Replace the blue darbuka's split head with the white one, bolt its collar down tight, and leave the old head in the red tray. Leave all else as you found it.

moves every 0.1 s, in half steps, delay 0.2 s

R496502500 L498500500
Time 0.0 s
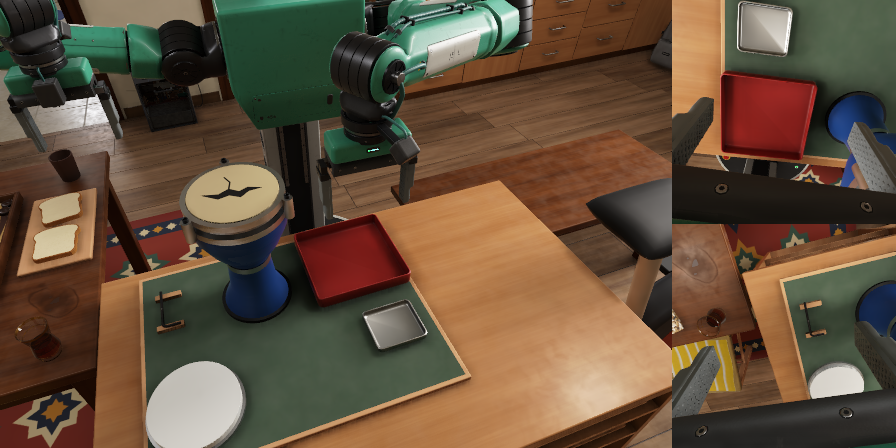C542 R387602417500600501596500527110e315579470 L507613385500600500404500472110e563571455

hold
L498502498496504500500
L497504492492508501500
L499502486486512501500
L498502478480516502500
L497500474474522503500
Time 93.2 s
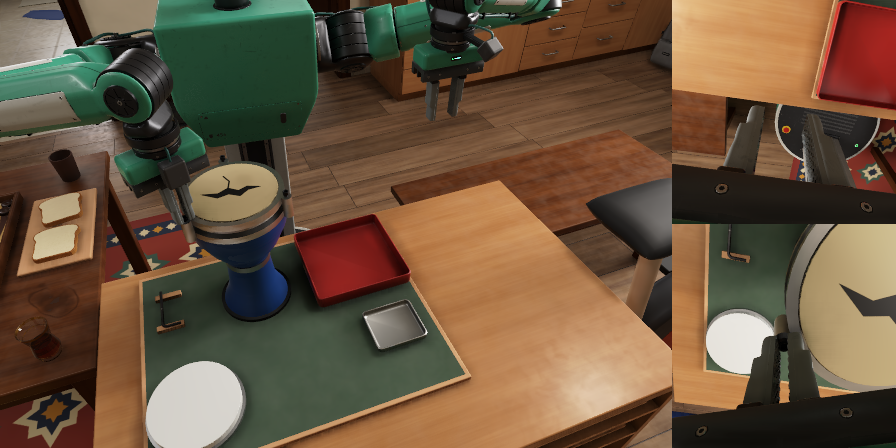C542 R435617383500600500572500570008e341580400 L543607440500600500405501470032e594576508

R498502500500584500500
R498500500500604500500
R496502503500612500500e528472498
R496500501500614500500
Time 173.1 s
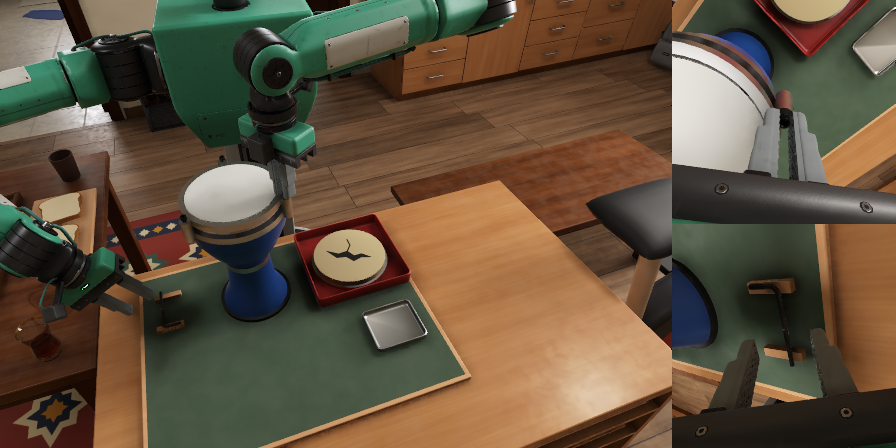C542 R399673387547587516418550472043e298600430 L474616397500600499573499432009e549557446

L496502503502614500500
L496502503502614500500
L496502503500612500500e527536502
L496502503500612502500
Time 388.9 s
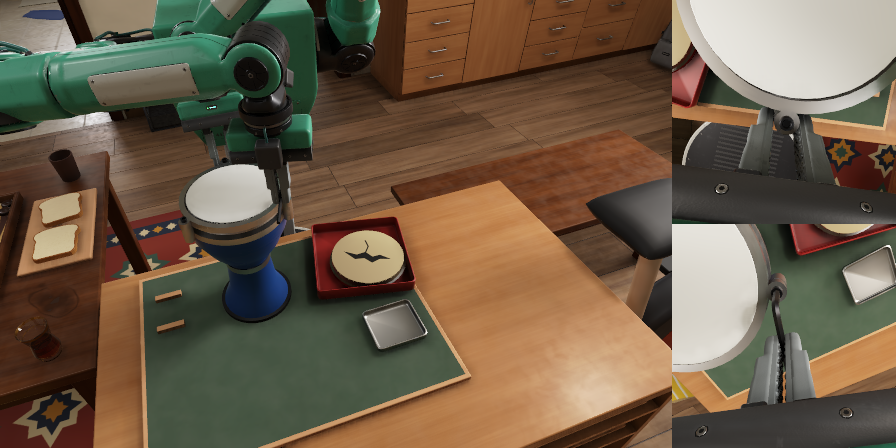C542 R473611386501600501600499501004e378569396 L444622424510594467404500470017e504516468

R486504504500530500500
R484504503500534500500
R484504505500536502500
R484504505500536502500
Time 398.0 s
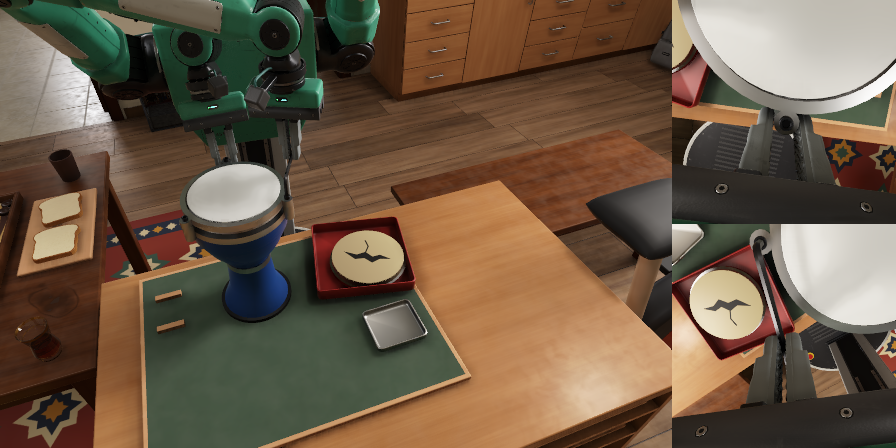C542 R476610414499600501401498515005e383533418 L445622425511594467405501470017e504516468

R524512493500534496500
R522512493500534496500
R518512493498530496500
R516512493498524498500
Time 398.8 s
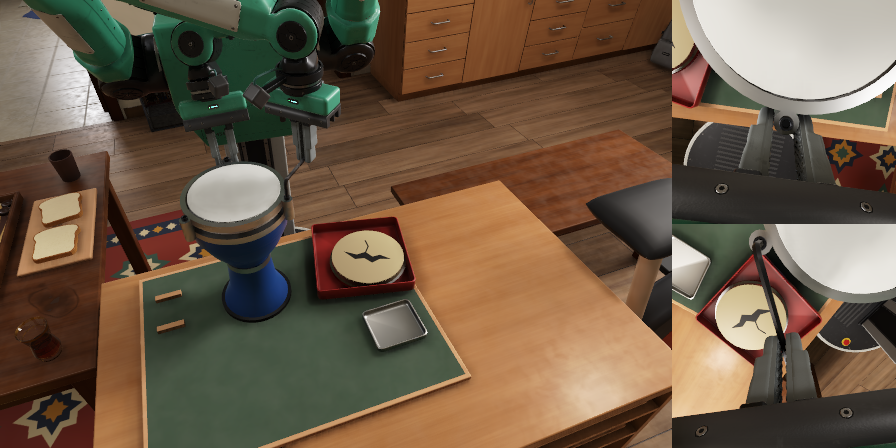C542 R482610412498600501412498547005e390530422 L445622425511594467405501470017e504516468

hold
R498510502500496496500
R492512506500488496512
hold
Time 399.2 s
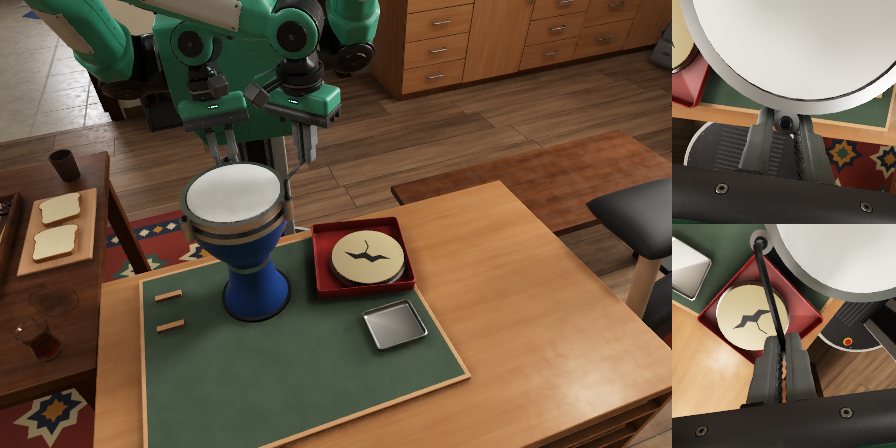C542 R482610412498600501412498547005e390530422 L445622425511594467405501470017e504516468

hold
hold
hold
R496500498
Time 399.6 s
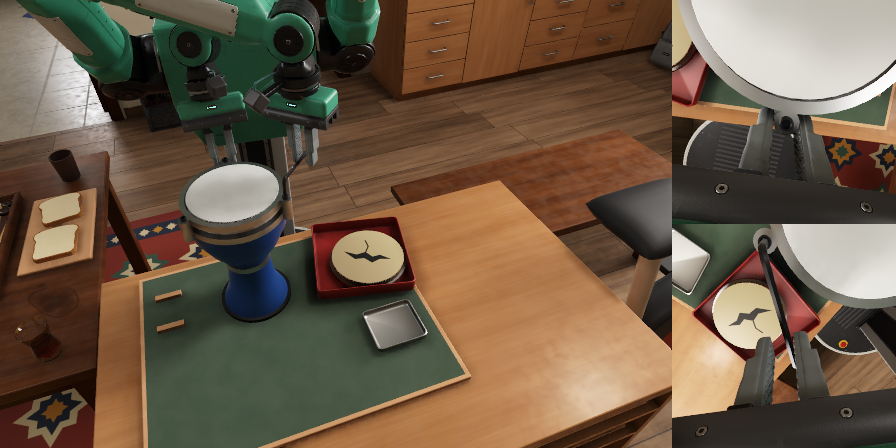C542 R481612412499600501409499542017e389531421 L444623425511594468405501470017e504516468

R492500492
R487502482
R483502471
R481502465
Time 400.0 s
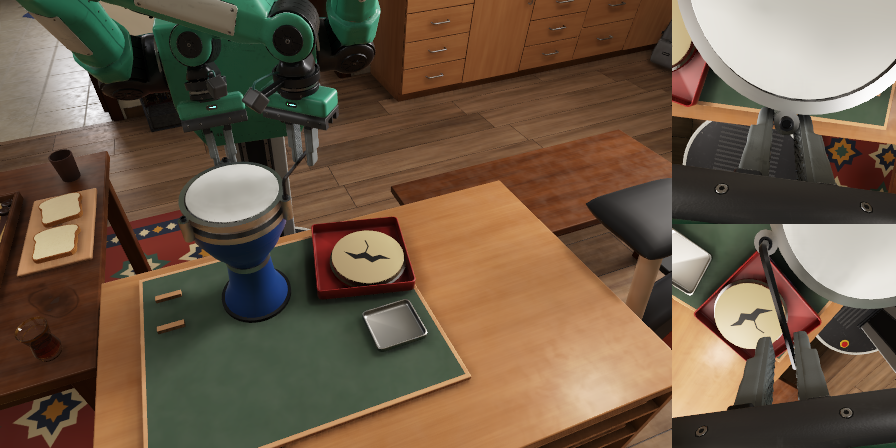C542 R481611411500600501409499542017e388531421 L444623425511594468405501470017e504516468

R481502465
R485502479
R492502494498498500500
hold
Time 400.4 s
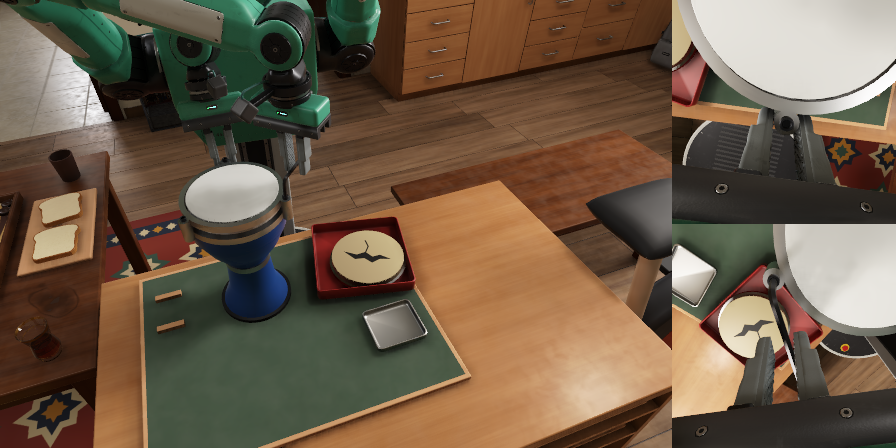C542 R478611405500600501409499542016e385533419 L444623425511594468405500470017e504516468

hold
R505500518
R513500536
R515498544
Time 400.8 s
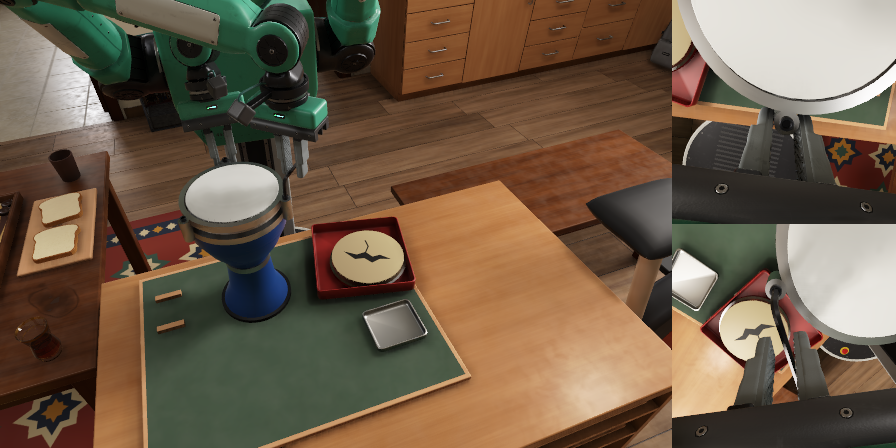C542 R477612404500600500409500542016e385533419 L444623425511594468405500470017e504516468

R511500538
R505500522
hold
hold
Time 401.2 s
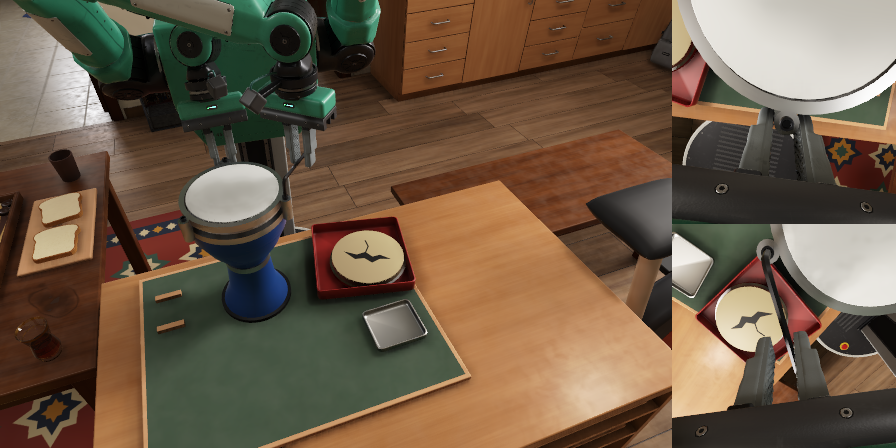C542 R481611411500600500409500542017e388531421 L444623425511594468405500470017e504516468

R496502502500500500483
hold
hold
hold
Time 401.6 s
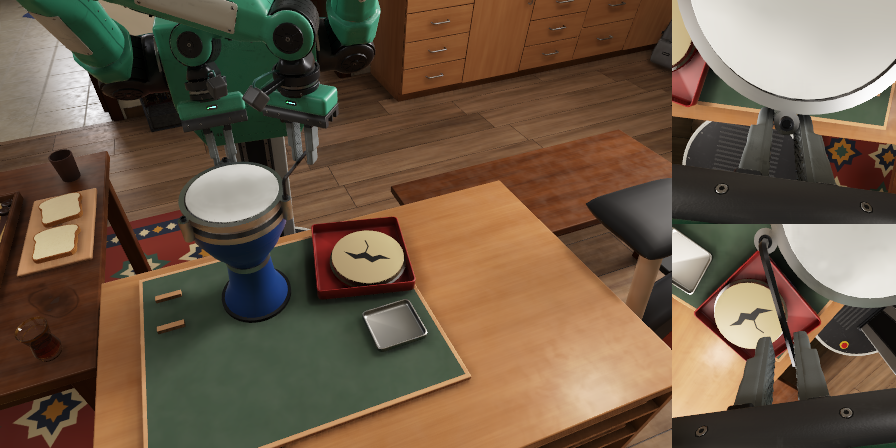C542 R481611412499600500409499542011e388531421 L444623425511594468405500470017e504516468

hold
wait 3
R500502500500504500500
R504500496500512500500
R510500494500520498500
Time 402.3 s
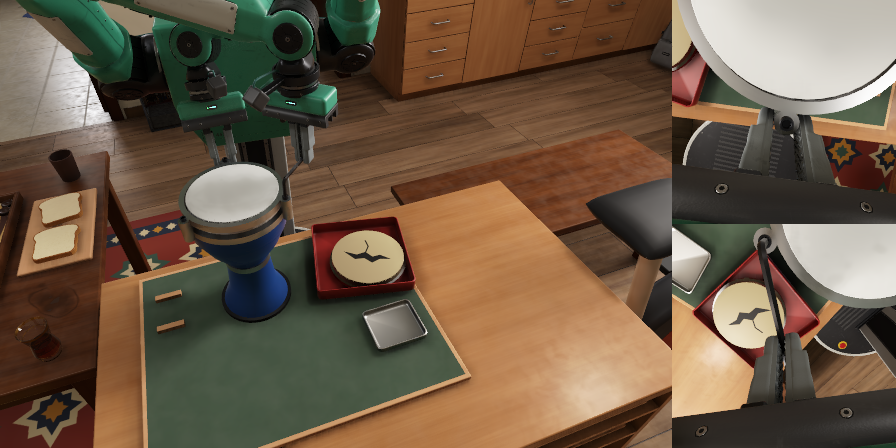C542 R481611412499600500409499541004e388531421 L444623425511594468405501470017e504516468

R516502491498528498500
R518504489498532498500
R520504487498530498500
R518504487498526496500
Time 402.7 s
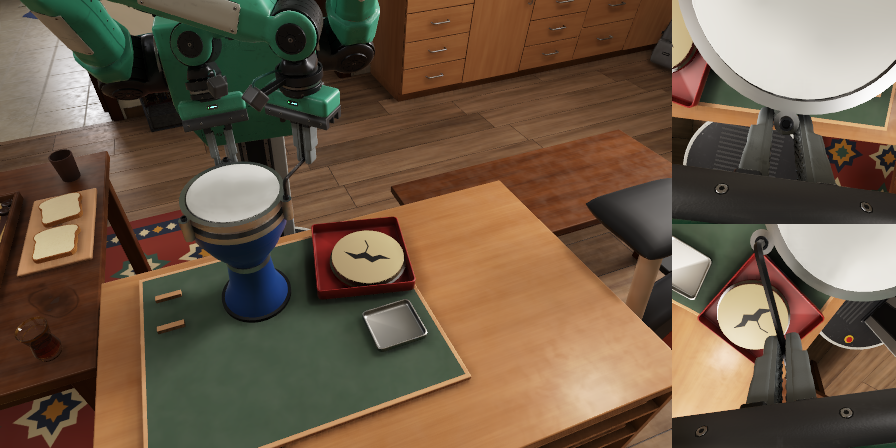C542 R482611411498600501413498550005e391531422 L445622425511594467405501470017e504516468

hold
hold
hold
R506502498496494494500
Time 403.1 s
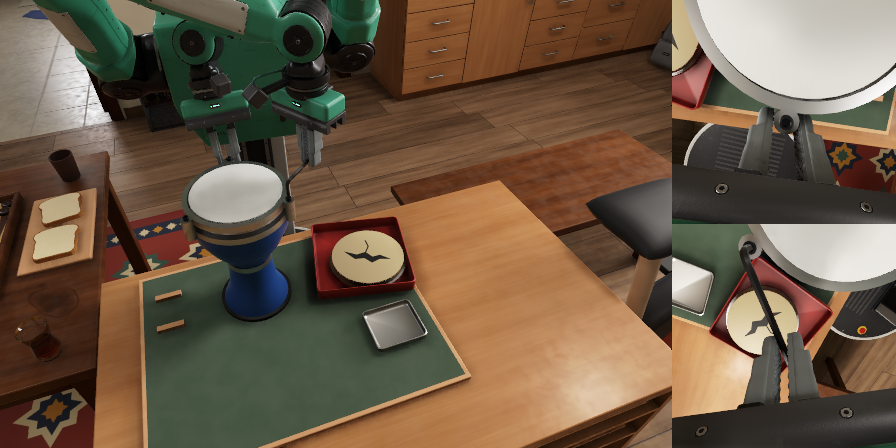C542 R484611410497600502421496562007e393530423 L446622424512594467405501469018e505516468

R500502504496484494500
R494502508498478494500
R490502508500478494511
R494502506500486496500
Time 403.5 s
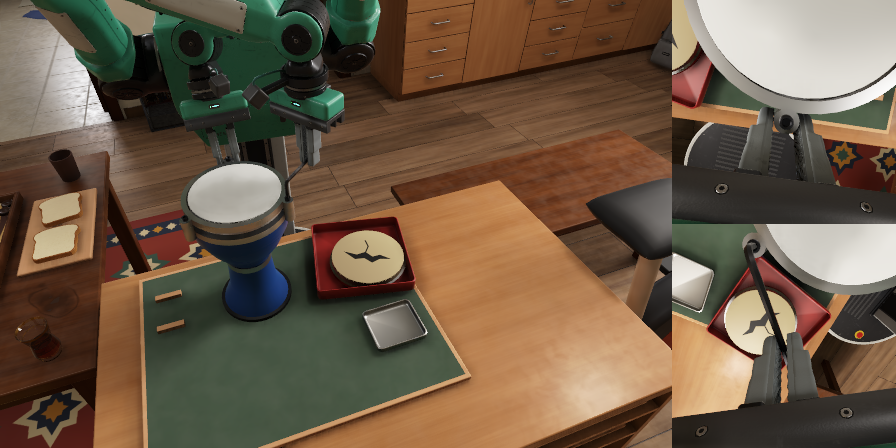C542 R483611410497600501418497558006e392530423 L446622425512594467405501469018e504516468

R496502504
hold
hold
R494500498
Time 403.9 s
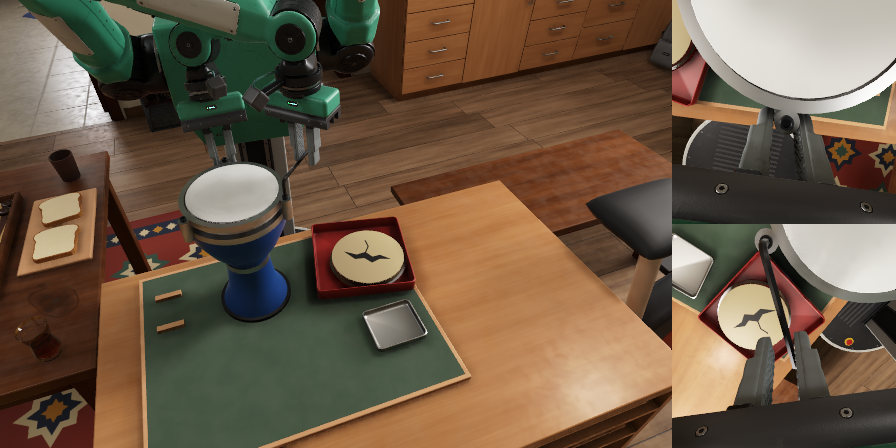C542 R482611412500600500411499546017e390531421 L444623425511594468405500470017e504516468

R492502492
R487502482
R481502471
R479500465
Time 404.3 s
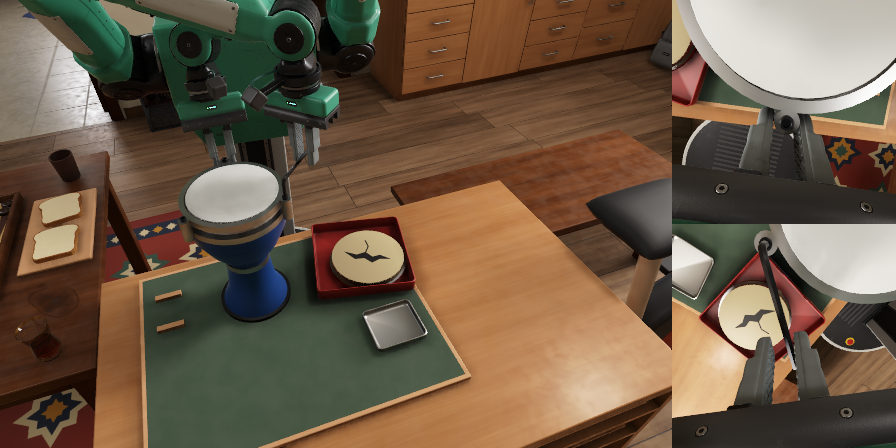C542 R481611411500600500411500546017e389531421 L444623425510594468405500470017e504516467

R479502467
R487502480
hold
hold
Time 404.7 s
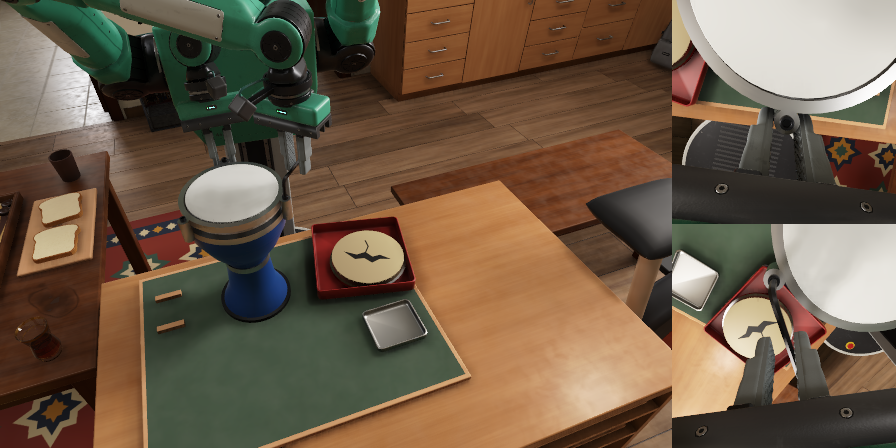C542 R478611404500600500411500546017e386532419 L444623425510594468405500470017e504516467

hold
R496502502500500500483
hold
hold
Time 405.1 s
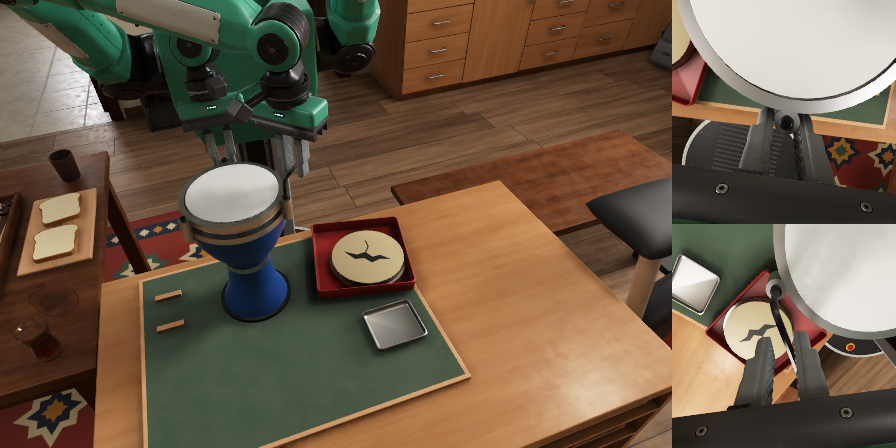C542 R478611403500600500411500547017e385533419 L444623425510594468405500470017e504516467

hold
hold
hold
hold
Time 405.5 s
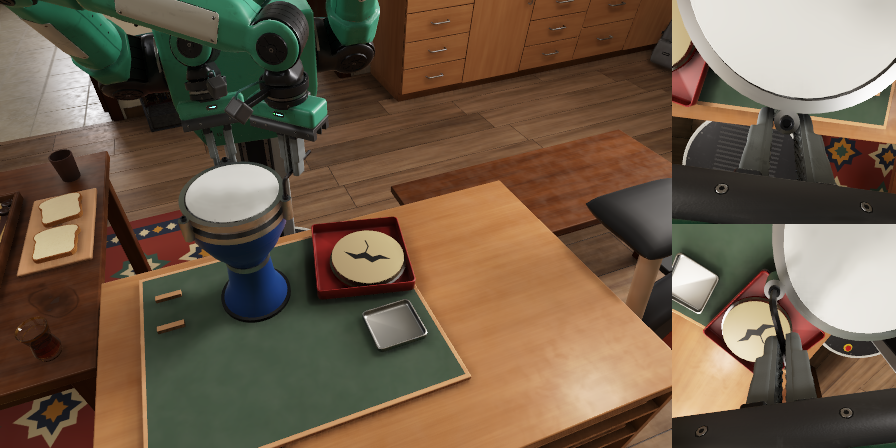C542 R477611403499600501411499545004e385533419 L444623425510594468404500470017e504516468

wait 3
R498502502 L496500500498500500515
R498498502
R496494502500500500500
R498486504e528494509 L498488504
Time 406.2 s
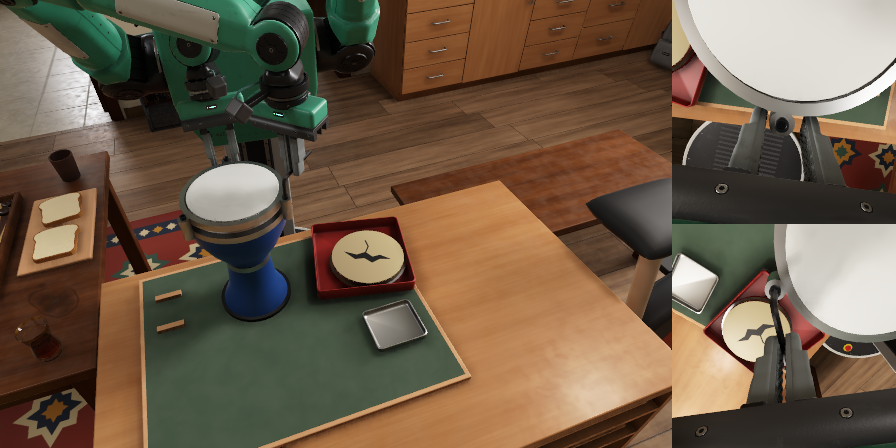C542 R477611403499600501411499545004e385533419 L444622425511594467404500470027e504516468

R496480504498498498500 L498474510500496500500
R484478499498486498500 L497462516504484502500e537488527
R466480495500472498500 L499456520508470504500e537488529
R442482484500464500500 L521454527510464504500e561490532
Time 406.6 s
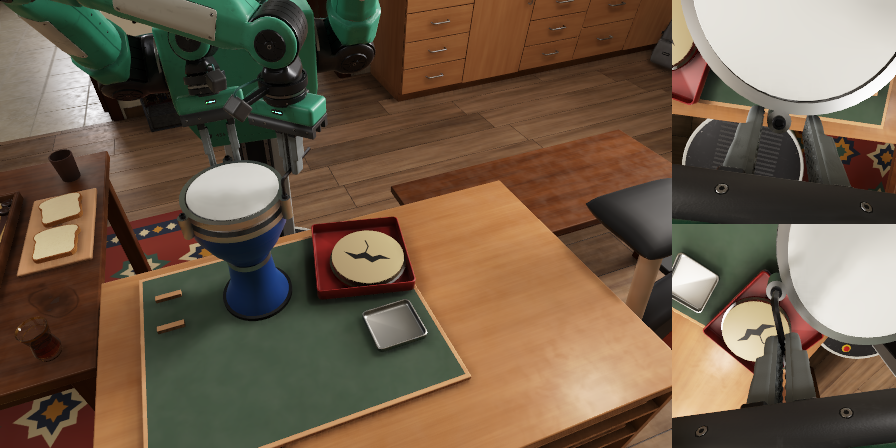C542 R477609403499600500410499543004e385532420 L444619426511594468405500468032e505515469

R423488477498462500500 L547452532512462504500e601502525
R415488473500462500500 L575462532512462506500e627510532
R415486473500462500500 L595476529510462506500e641522531
R417488477500462502500 L605488523508462506500e649534531
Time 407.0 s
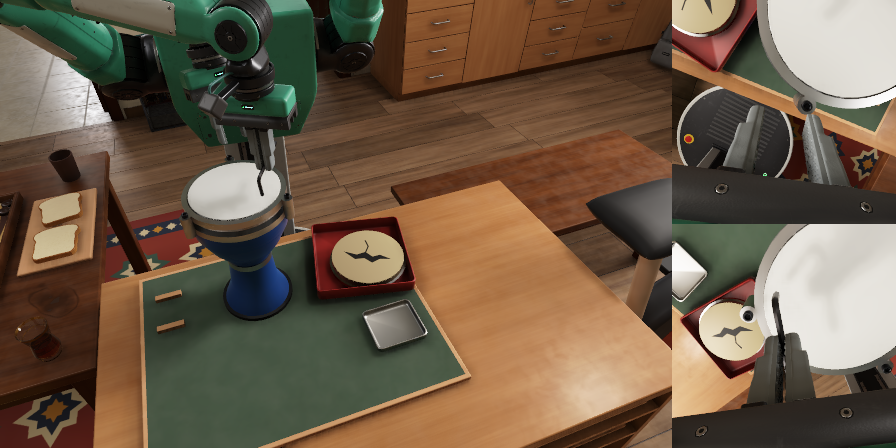C542 R466606400500600500402500522004e373533417 L449610431514596477415500448032e513514474

R422490483500462502500 L608494515508464506500e643540541
R434494488500462500500 L608498511510464508500e643552545
R446496494500464500500 L608500510508462508500e645564547
R454498499498464500500 L608502504508462508500e636570550
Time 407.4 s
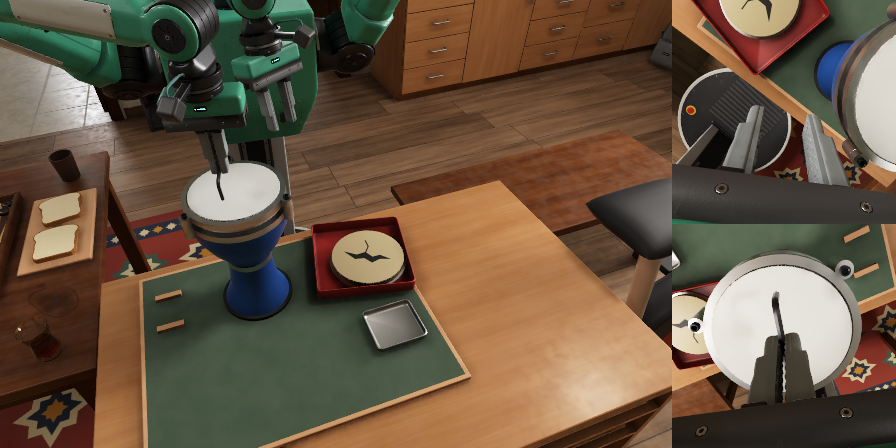C542 R450603395500600500400500494004e356538416 L471606435513598487432499426032e537518479

R458500503500462500500 L606500493506462508500e631584548
R458500503500462500500 L601500479506462508500e615586546
R462500501500462500500 L593502467506462508500e591572547
R468500501500462500500 L571502470504462510500e571562540
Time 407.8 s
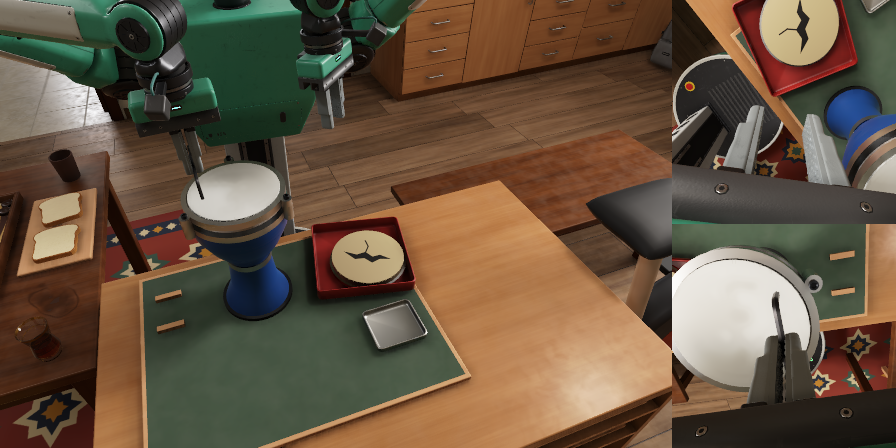C542 R440602395500600500406500467004e346542416 L494606436508600495455499411032e561530487

R476500501500458500500 L547500479502458508500e561560528
R486500502500436500500 L522500489500434504500
R494500502500412500500e525516477 L506502496500406500500e525526517
R496502502500400500500 L496500500500392500500
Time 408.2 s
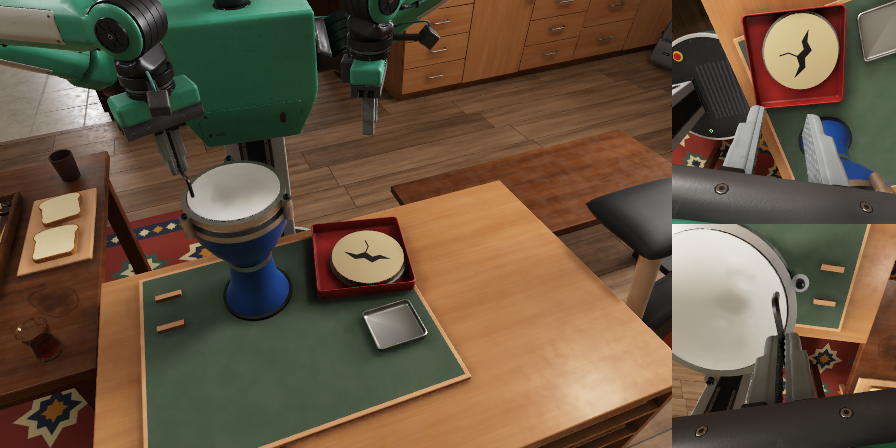C542 R434602395500600500420500441004e340546416 L510606430501600500482500402032e573541492

R496502502498396500500 L496500500500390500500e521520517
R496502502500396500500 L496500500498390498500e520518515
R498500502500396498500 L498502500500388498500e522522513
R498502502500396498500 L498500500500388500500
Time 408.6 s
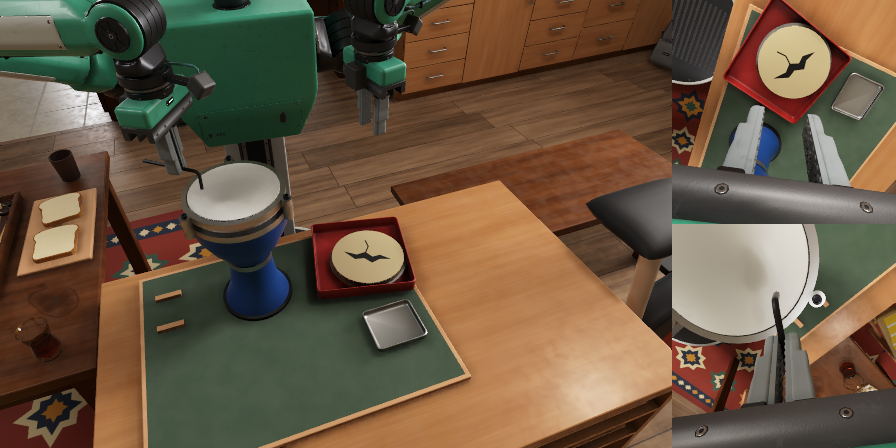C542 R433602395499600499485499401004e339552412 L511606429500600501561501421032e574542492

R496502500500396500500e531516477 L496500502500390500500e519518517
R496500502500396500500 L496500502500390498500e524524513
R498500502498396500500 L498502502500392498500e522522513
R498502500498396500500 L498500500500406500500
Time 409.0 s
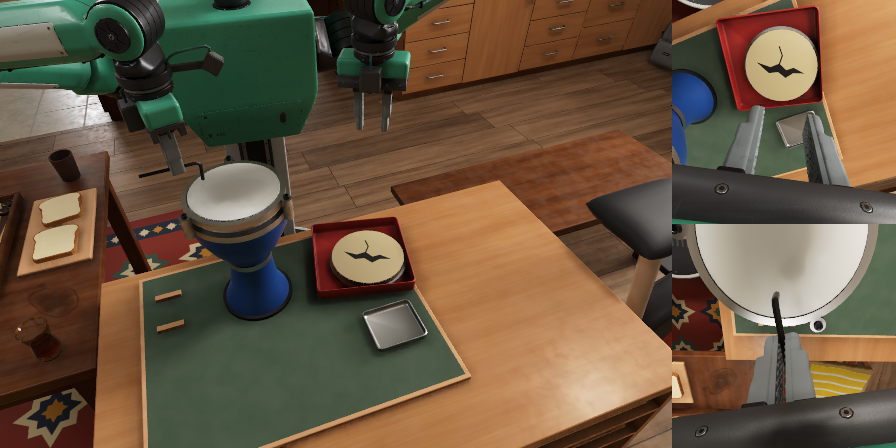C542 R433602395500600500558500418004e338559409 L511606429500600501599500490032e574541492

R496502502500400500500 L494500500500426500500e522522513
R498502504500424500500 L488500492504448500500
R502502508500448500500 L485502481508464504500
R506502512500460500500 L473504461510472506500
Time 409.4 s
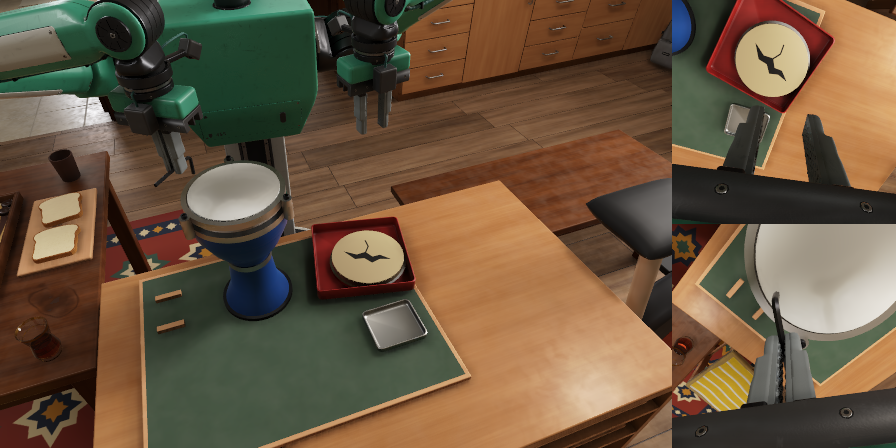C542 R433602395500600500596500470004e339565406 L511606429499600500589500546032e574542492

R508502514500462500500e540492487 L462508443508474506500
R510500514500462500500e542490487 L450508424508474508500
R509500516500462500500e544494485 L447508418508472508500
R511502520500462498500e544496485 L444510422508472508500
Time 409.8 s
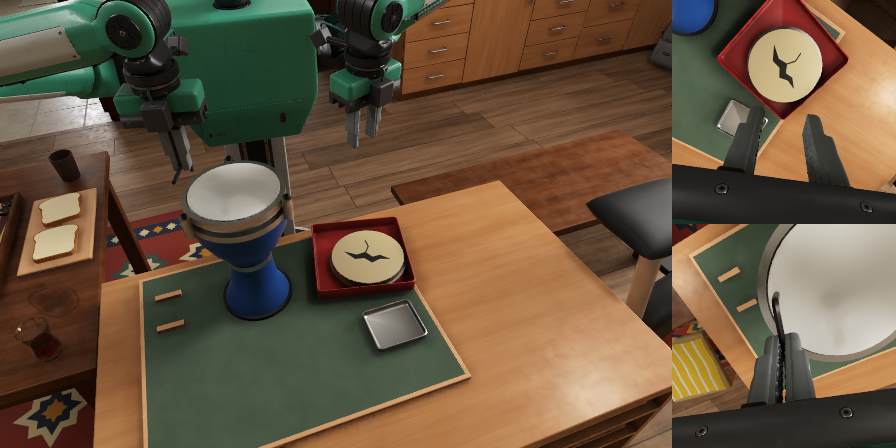C542 R435602397500600500600500508004e341567404 L505607419494600507574500568032e569541483

R513504522500462498500 L446512434506474508500
R519506531500462500500 L444512450506474510500
R527510539500462500500 L443514464506472510500
R533514543500462500500 L443518474506472510500
